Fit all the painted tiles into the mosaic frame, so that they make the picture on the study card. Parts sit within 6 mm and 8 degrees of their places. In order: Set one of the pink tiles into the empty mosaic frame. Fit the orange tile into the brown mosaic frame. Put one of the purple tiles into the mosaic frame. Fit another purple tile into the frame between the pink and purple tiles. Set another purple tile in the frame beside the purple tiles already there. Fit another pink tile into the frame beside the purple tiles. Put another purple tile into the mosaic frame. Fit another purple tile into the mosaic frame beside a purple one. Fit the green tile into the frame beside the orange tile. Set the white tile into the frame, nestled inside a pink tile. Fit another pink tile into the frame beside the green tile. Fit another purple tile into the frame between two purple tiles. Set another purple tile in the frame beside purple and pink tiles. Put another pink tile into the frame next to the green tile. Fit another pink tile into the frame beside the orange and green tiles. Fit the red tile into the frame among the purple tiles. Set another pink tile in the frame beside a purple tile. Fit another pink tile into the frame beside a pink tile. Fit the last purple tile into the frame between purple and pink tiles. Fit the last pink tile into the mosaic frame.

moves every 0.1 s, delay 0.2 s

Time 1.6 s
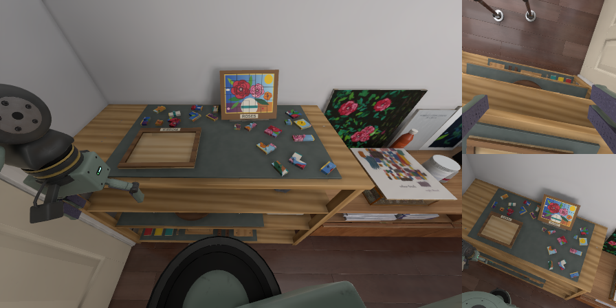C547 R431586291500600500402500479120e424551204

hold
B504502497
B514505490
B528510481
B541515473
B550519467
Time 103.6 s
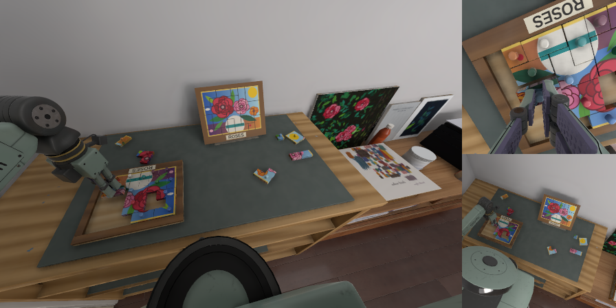C547 R412601310500600500599500485009e414557221

R500509500
R500506500500500500510
R500503500500500500509
hold
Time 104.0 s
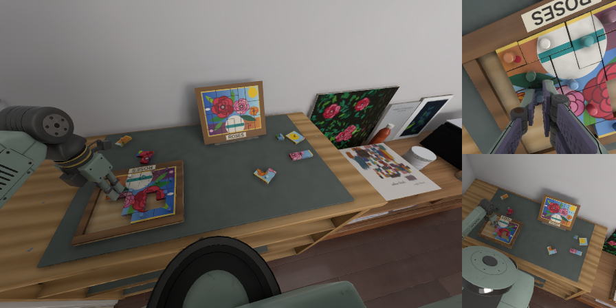C547 R412605310500600500599500485009e414559221

hold
hold
hold
R500489500
R499478502500500500510
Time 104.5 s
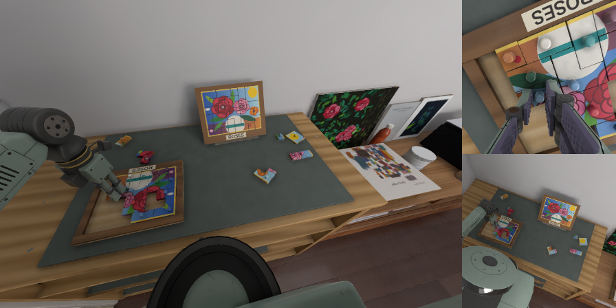C547 R412605310500600500599500485018e414559221

R496477511
R491484522500499500500
R484491538500497500500
R479495550500496500500
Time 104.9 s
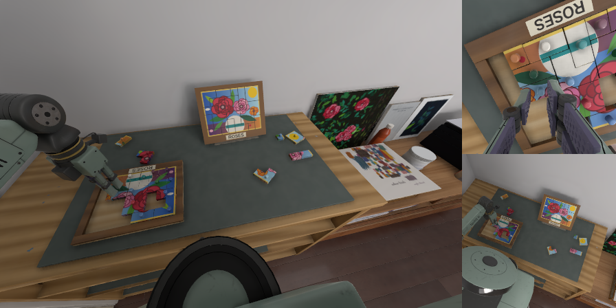C547 R410597313500600500599500485027e413554227

R477499556500496501500
R476501557500496501500
R477502557500496501500
R477503556501497501500
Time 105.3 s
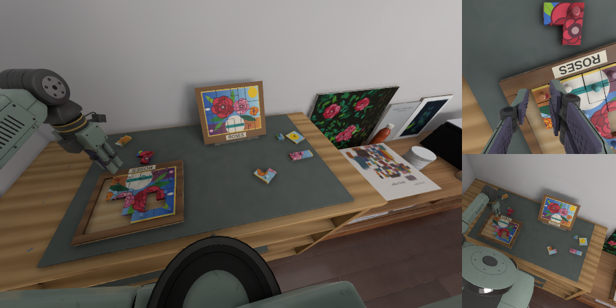C547 R401595335501600500600499491028e411552250

R478505554501497501500
R478506552501496501500
R480506547501496501500
R483505540501497502500
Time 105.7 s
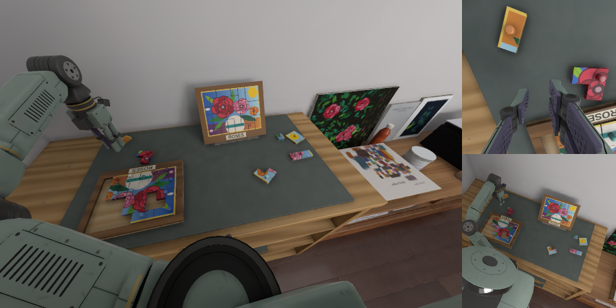C547 R392597358501600499600499496028e416554277

R488504529
R492504519500499501500
R495502508
hold
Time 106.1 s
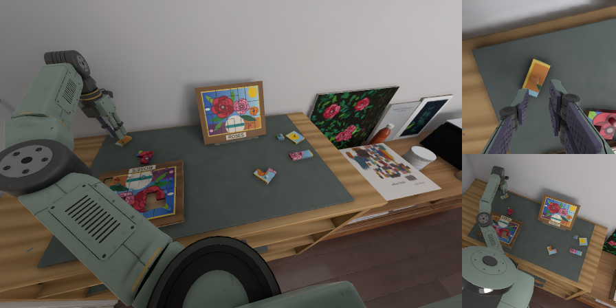C547 R386599373501600500600499499028e424556295

R499500500501500501500
hold
hold
R500507500
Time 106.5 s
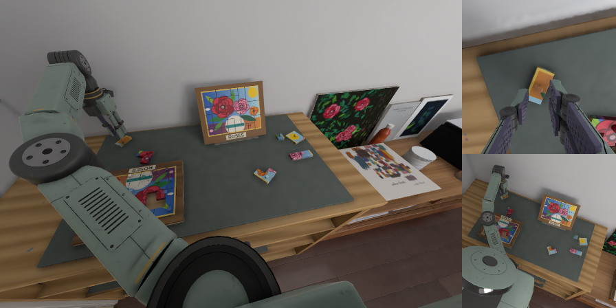C547 R385599375500600500600500500028e424556295

R500514500
R500516500
R500514500500500500472
R500510500
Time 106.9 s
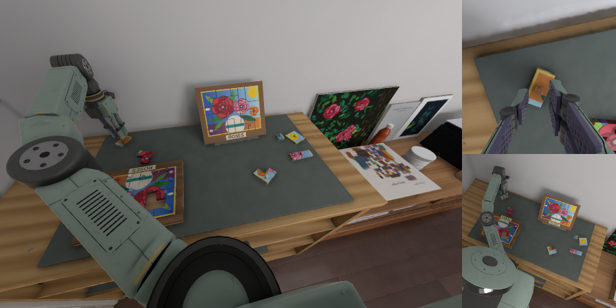C547 R385603375500600500600500500028e423558294

R500505500
hold
R500500500
hold
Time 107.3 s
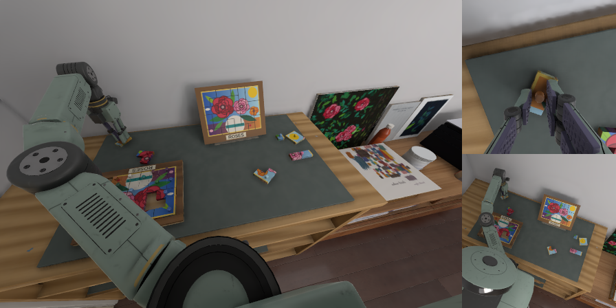C547 R385606375500600500600500500012e422559294

hold
hold
hold
R500488500
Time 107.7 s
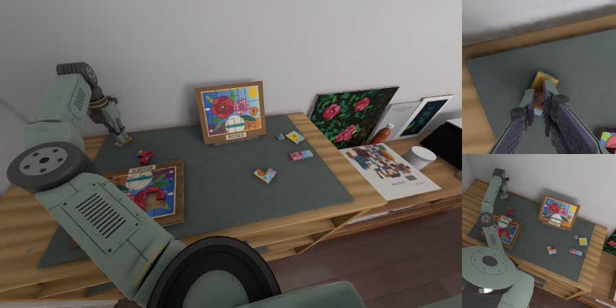C547 R385606375500600500600500500010e422559294

R501477498500499500500
R503474489500496500500
R505480477500493500500
R508486462500488500500
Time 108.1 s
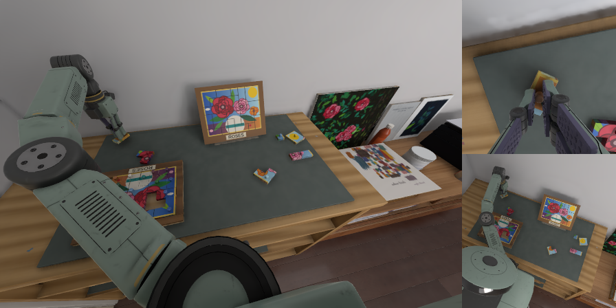C547 R385599373500600500600500502010e422555292

R512491449500483499500
R513496443500481499500
R513499442499482499500
R513501445499482498500
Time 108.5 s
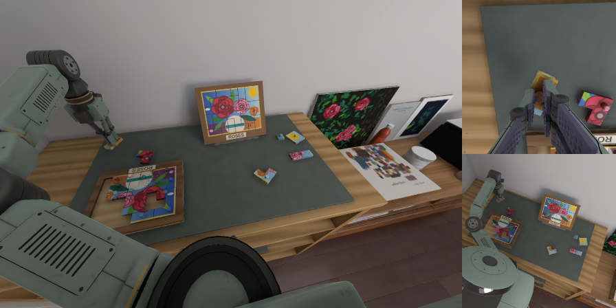C547 R390594353499600501597501525010e414551267

R513502447499482498500
R512502451499484499500
R510503454499485499500
R508504464500488499500
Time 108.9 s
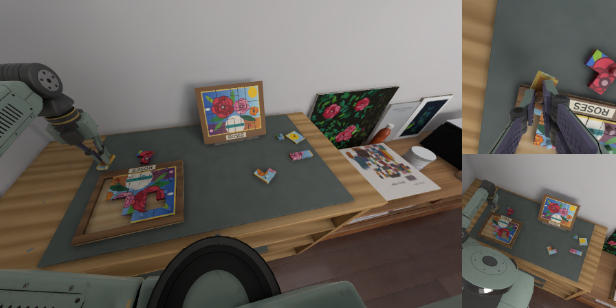C547 R395595330499600500588501548010e412549243

R505505476500492499500e502505476
R503507487499496499500
R501508494
R500505498500499500500
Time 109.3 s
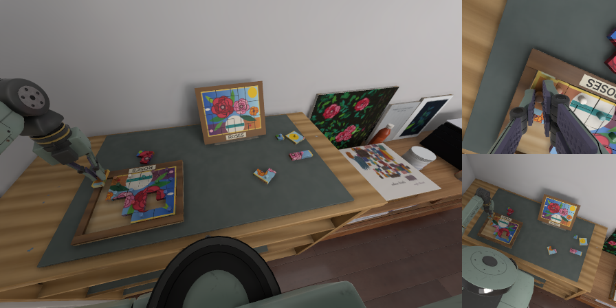C547 R398597319500600500581500559010e414550231

hold
hold
R501506500
R501511500
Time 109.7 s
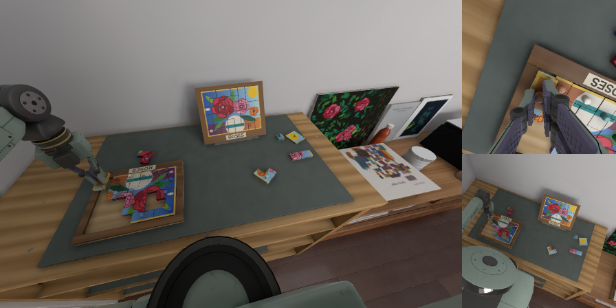C547 R398599318500600500580500560010e413551230

R501513500
R500512500
R500509500
R500506500500499500510
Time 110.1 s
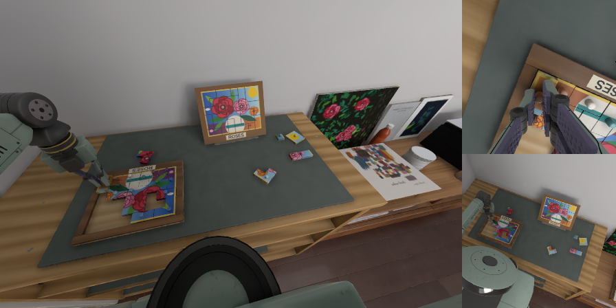C547 R398604318500600500580500560010e413553230

R500503500500499500508
R500501500500500500500
hold
hold
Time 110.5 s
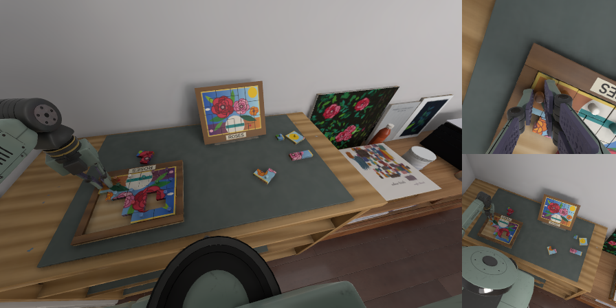C547 R398605318500600500580500560018e413554230

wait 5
R500489500
R501478502500500500510
R506477510500498500500
R512484520500495500500
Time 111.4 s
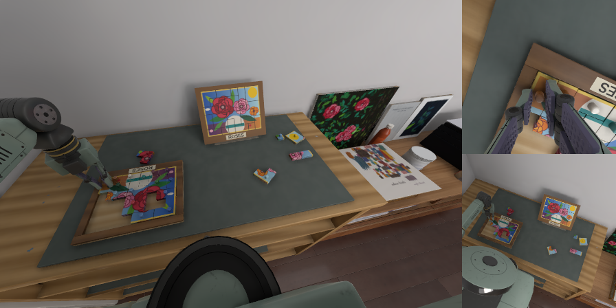C547 R398602318500600500580500560018e413552230

R519492534500492500500
R526497545500489500500
R528502547500489500500
R528504546500489500500
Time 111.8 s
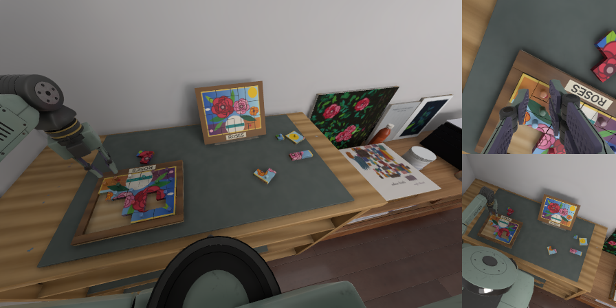C547 R405596330500600500574500567028e413547243

R525505542500490500500
R522506536501491500500
R516505526501493500500
R510503516501496500500
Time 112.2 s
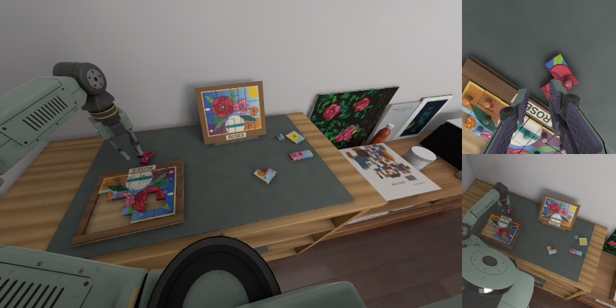C547 R416598349500600499563500578028e414546261

R504501507
R501500502
R500500500500500500500
hold
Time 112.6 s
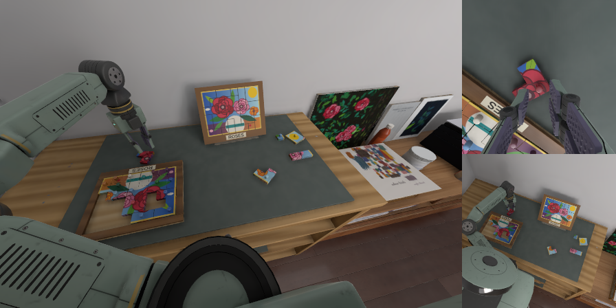C547 R420599355500600500558500581028e415546265

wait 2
R500507500
R500514500
R500516500
R500513500500500500472
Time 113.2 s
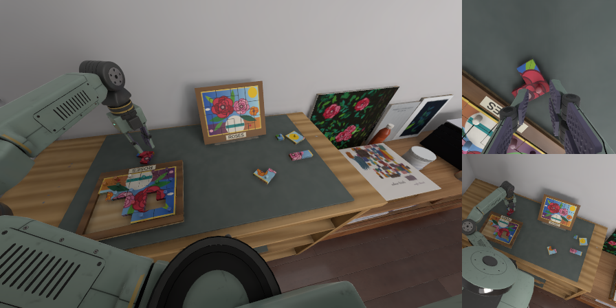C547 R420601355500600500558500581028e414547265

R500509499
R500505500
R500502500
hold
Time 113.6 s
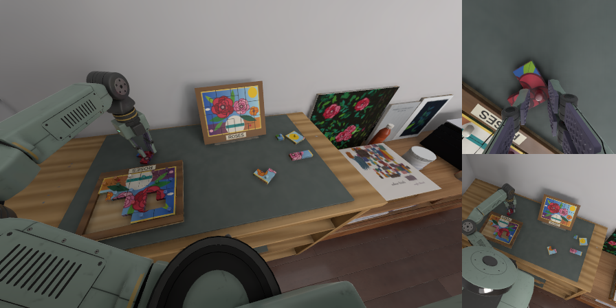C547 R420606354500600500558500581017e414549265

hold
R500489500
R500478499500501500500
R502475496500507500500
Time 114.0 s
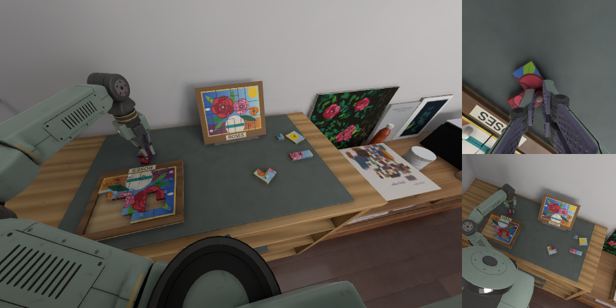C547 R420606354500600500558500581009e414548264

R504479491500514501500
R506486484500523500500
R508492479500531500500
R509497477500535500500
